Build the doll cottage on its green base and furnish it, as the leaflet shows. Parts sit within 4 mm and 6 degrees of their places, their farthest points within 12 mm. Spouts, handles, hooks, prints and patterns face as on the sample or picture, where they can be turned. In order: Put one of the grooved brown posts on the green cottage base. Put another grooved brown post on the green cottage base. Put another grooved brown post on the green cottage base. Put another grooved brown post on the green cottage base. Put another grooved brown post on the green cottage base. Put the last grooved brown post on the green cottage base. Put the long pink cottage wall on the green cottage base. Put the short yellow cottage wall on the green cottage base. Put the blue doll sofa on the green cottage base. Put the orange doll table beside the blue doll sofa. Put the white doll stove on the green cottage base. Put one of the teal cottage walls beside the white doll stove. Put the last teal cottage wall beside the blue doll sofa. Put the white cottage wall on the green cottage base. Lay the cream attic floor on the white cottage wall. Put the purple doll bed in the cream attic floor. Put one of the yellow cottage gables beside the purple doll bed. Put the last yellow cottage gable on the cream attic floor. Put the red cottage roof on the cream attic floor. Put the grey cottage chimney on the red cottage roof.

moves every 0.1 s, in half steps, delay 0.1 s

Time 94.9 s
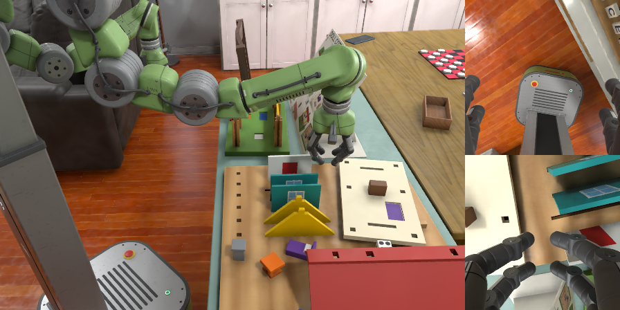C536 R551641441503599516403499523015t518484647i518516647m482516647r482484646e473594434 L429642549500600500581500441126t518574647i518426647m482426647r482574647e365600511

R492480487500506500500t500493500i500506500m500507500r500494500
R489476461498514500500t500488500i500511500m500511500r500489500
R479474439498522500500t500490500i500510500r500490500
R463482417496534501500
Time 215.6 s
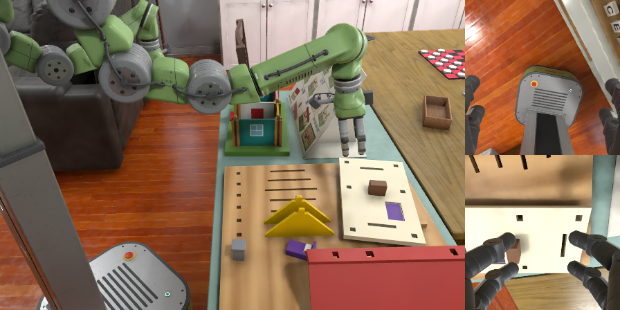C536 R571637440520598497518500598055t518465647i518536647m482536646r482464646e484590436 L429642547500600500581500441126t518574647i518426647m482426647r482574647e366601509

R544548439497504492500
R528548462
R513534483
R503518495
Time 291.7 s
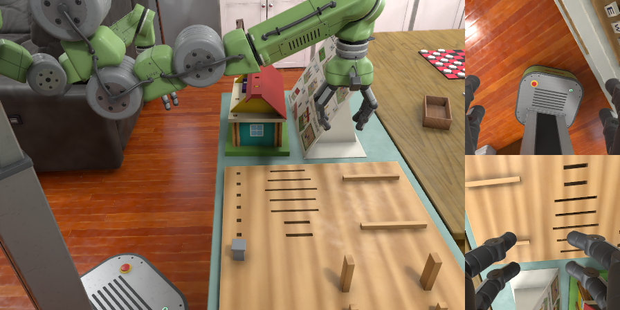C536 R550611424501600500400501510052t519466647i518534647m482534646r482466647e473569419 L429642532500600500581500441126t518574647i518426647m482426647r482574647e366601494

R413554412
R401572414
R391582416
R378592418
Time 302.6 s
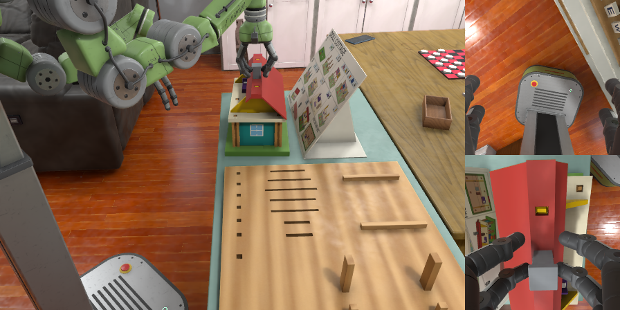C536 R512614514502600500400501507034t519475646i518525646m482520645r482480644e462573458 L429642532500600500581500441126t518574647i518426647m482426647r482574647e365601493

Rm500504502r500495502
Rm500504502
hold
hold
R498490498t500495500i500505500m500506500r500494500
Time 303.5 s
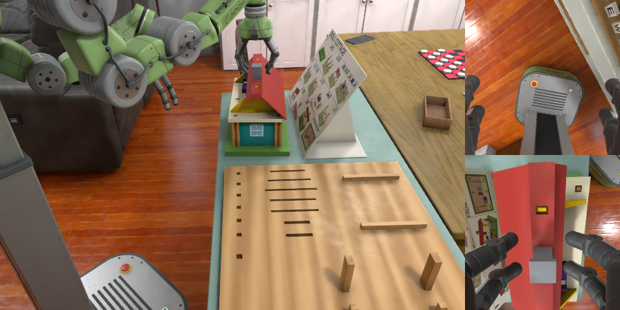C536 R512609514502600500400502508058t519462646i518537647m482537647r482463646e462568458 L429642532500600500581500441126t518574647i518426647m482426647r482574647e365601493

R515478469500508500500
R529490444500514500500
R541496422500520500500
R554498403500526500500
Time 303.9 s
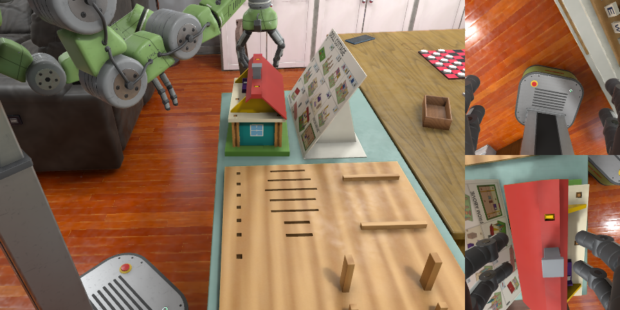C536 R517605505502600500401502516070t519457646i518543647m482543647r482457646e464567452 L429642532500600500581500441126t518574647i518426647m482426647r482574647e365601493

R560498392500528500500
R561498387498530500500
R561500387498530500500e522490455 Le502502502
R561498387498530500500
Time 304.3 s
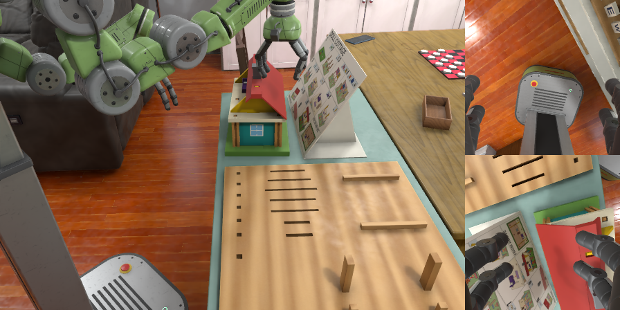C536 R530605481501600500407501537070t519457646i518543647m482543647r482457646e468567442 L429642532500600500581500441126t518574647i518426647m482426647r482574647e366601494

R561500387500530500500
R560498392500528498500
R555498399498526498500
R544502417498522498500e528492473 Le502502502
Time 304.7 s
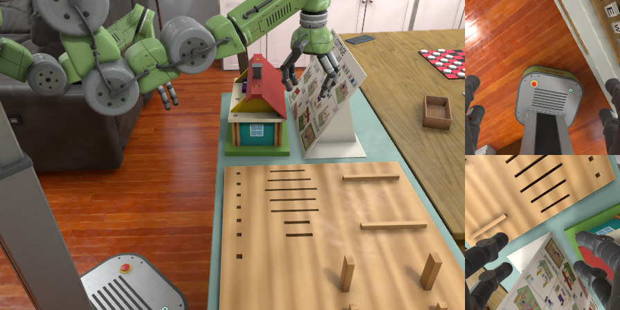C536 R544605457501600500417501556070t519457646i518543647m482543647r482457646e475566433 L429642532500600500581500441126t518574647i518426647m482426647r482574647e366601494

R530508440500516498500
R516512465500510498500
R507512484
R499506496
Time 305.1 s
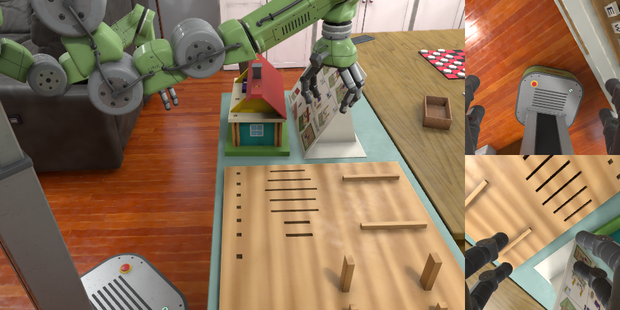C536 R550607446501600500424501565070t519457646i518543647m482543647r482457646e477567430 L429642532500600500581500441126t518574647i518426647m482426647r482574647e366602494

hold
hold
hold
hold
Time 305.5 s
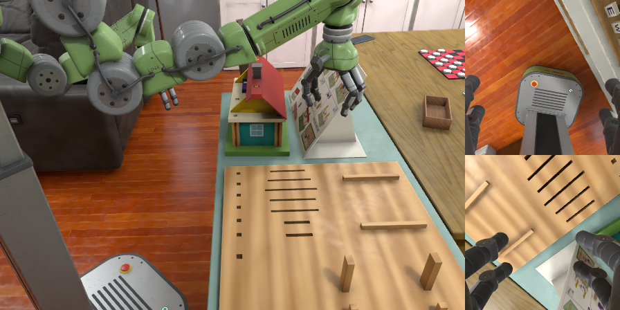C536 R550608446502600500424501565070t519457646i518543647m482543647r482457646e477567429 L429642532500600500581500441126t518574647i518426647m482426647r482574647e366602494

hold
R496498501
hold
hold
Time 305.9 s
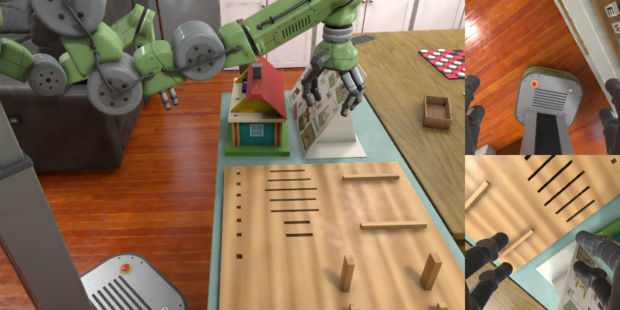C536 R550608446502600500424501565070t519457646i518543647m482543647r482457646e477567429 L429642532500600500581500441126t518574647i518426647m482426647r482574647e366602494

hold
hold
hold
hold
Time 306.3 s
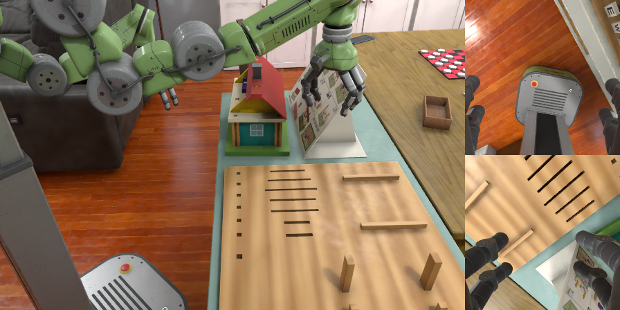C536 R550608446502600500424501565070t519457646i518543647m482543647r482457646e477567429 L429642532500600500581500441126t518574647i518426647m482426647r482574647e366602494

done
